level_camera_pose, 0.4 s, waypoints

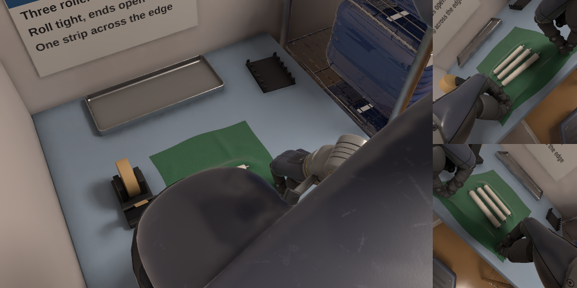R 119 770 478, 3 100 -3, -62 4 79, 0, tips 14 41 125, 22 44 123, 5 49 126, -10 41 57, -22 41 52. L -39 772 401, 2 100 -5, 24 -5 -97, 0, tips 14 -40 125, 22 -45 124, 6 -49 126, -9 -40 58, -21 -40 53. Base. Camera 1643, -3 78 62, 100 3 0
R530693369503600497438504579000t500500500i500500500m500500500r500500500l500500500 L490693350502600495524495403000t500500500i500500500m500500500r500500500l500500500 B500500500

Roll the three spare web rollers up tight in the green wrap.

R532693365505600494438508578001t504525490i498495498m500487493r499501499l500501499 L493693346502600492524492403000t504476490i498508496m499513493r499498498l500499499
